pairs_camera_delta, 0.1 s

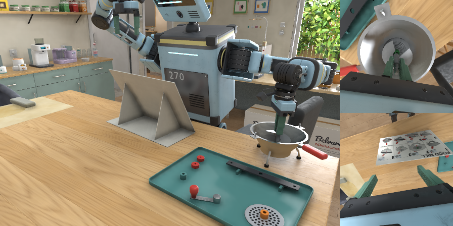R -189 -358 1132, 0 94 35, 80 21 -57, 110. L 398 62 945, 1 94 35, 8 -35 93, 16. Base. Camera 498, 0 -94 -35

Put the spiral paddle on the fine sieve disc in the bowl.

R: position x=+0 y=+0 z=+0 | L: position x=+0 y=+5 z=+2 grip=-16 | base forward=+0 left=+0 turn_left=+0.0
